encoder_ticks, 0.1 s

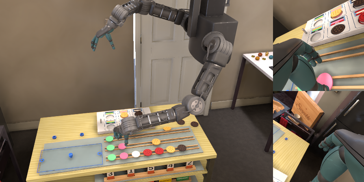R joints 107 18 -92 80 -108 79 -116, 637 -9 488, 0 0 -100, 100 0 0, 96, tips 15 -12 123, 21 106 124, 4 106 125, -13 107 122. L joints 28 25 -9 59 62 -75 -76, 581 324 53, 0 0 -100, -43 90 0, 55, tips 15 -12 125, 24 -81 126, 6 -82 126, -10 -40 66. Torso joints 565. Base. Camera 674 1425 1095, -13 -83 -54, -99 16 -1
3265,2254,997,2960,823,2942,732,96,15,-12,123,21,106,124,4,106,125,-13,107,122,2362,2330,1944,2721,2756,1194,1182,55,15,-12,125,24,-81,126,6,-82,126,-10,-40,66,565,0,0,2048

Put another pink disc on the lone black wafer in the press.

3265,2254,997,2960,824,2942,732,96,15,-12,123,21,106,124,4,106,125,-13,107,122,2377,2333,1941,2690,2758,1192,1161,55,15,-12,125,24,-81,126,6,-82,126,-10,-40,65,565,0,0,2048
